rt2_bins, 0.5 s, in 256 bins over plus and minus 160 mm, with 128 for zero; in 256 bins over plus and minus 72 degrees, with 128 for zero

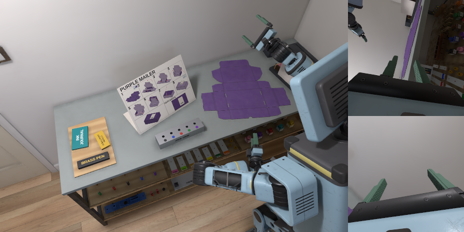R 817 -62 427, 95 25 17, -5 -44 90, 110. L 415 73 29, 88 -47 0, 0 0 -100, 44. Base. Camera -80 693 1184, 56 -19 -81, -37 -93 -4

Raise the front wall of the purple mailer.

0 133 104 16 167 189 119 0 128 128 128 128 128 128 153 128 128 128
